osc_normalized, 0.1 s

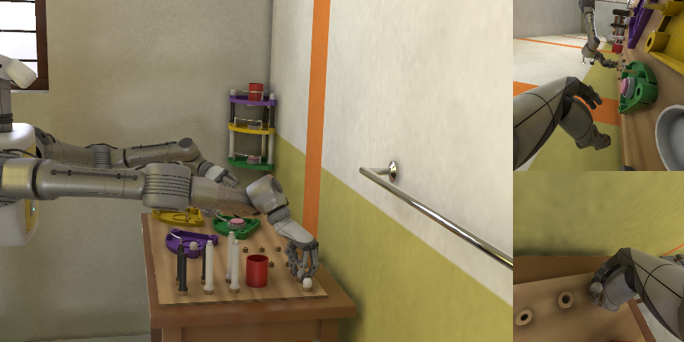R 821 -222 33, 0 0 -100, 71 -71 0, 14, tips 16 36 133, 26 66 135, 6 65 134, -11 44 68. L 753 334 90, 75 -31 -58, 5 90 -43, 64, tips 12 -11 134, 26 -91 136, 7 -90 136, -11 -43 72. Base. Camera 364 -1765 663, 20 95 -22, 98 -20 3

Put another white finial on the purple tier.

[0.002, 0.002, 0.008, 0.000, 0.000, 0.000, 1.00, 0.001, 0.003, 0.006, 0.000, 0.000, 0.000, 0.000, 0.000, 0.000, 0.000, 0.000, 0.000, 0.000, 0.000, 0.000, 0.000, 0.000, 0.000, -0.23, 0.000, 0.000, 0.000, 0.000, 0.000, 0.000, 0.000, 0.000, 0.000, 0.000, 0.000, 0.000, 0.000, 0.000, 0.000]
